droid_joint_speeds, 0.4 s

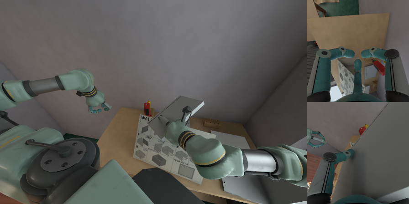R joints 82 6 -92 132 43 -79 -114, 356 217 1150, 39 82 -41, 30 -54 -79, 7, tips 0 -18 146, 3 8 141, -6 7 143. L joints 72 115 -72 127 111 -93 -84, 251 574 1094, 21 18 -96, 56 78 26, 18, tips 0 17 132, 15 -9 132, -15 -9 132. Torso joints 464. Base. Head 39 39. Camera 90 60 1511, 61 49 -63, 63 -78 0

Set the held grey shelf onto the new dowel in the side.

[0.00, -0.02, 0.00, 0.00, 0.01, -0.02, 0.01, 0.68, 0.000, 0.000, 0.000, 0.000, 0.000, 0.000, 0.000, 0.000, 0.000, 0.01, 0.01, -0.01, -0.01, 0.00, 0.01, -0.02, 0.87, 0.000, 0.000, 0.000, 0.000, 0.000, 0.000, 0.000, 0.000, 0.000, 0.000, 0.000, 0.000, -0.003, 0.00, 0.00]
